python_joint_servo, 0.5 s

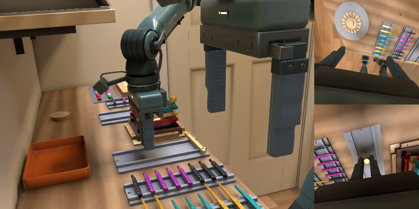R joints 95 18 -119 67 -73 67 44, 561 -122 34, 0 0 -100, 1 -100 0, 17. L joints 112 36 -110 81 -72 86 -138, 532 207 201, 0 0 -100, 0 -100 0, 110. Torso joints 365. Base. Camera 695 470 322, -25 -91 -32, -96 28 -6
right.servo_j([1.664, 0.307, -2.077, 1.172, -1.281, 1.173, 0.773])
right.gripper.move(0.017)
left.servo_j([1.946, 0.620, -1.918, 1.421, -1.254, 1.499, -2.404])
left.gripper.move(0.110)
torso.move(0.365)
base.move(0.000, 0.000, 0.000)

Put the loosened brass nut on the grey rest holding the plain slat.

right.servo_j([1.647, 0.305, -2.080, 1.165, -1.290, 1.158, 0.767])
right.gripper.move(0.010)
